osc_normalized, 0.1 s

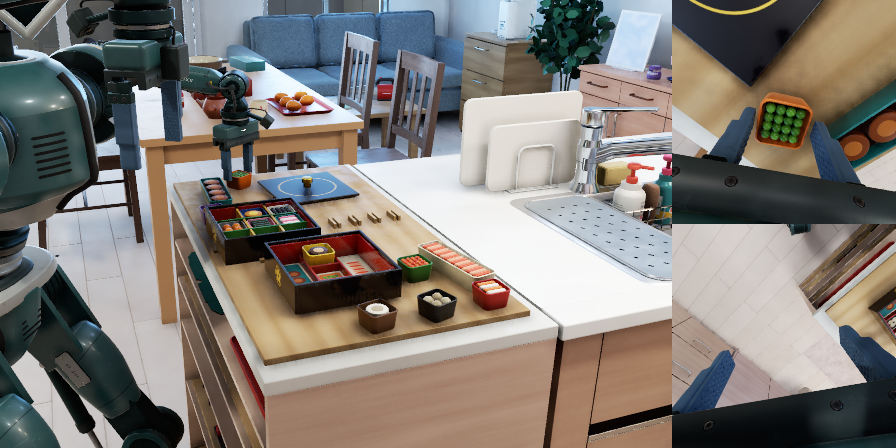R 391 -273 359, 0 0 -100, 0 100 0, 110. L 209 581 50, 0 0 -100, -44 -90 1, 58. Base. Camera 750 -1057 590, -17 92 -37, 98 18 0

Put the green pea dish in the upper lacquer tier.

[0.000, 0.000, 0.000, 0.000, 0.000, 0.000, -1.00, 0.001, 0.000, -0.002, 0.000, 0.000, 0.000, 0.37, 0.000, 0.000, 0.000]
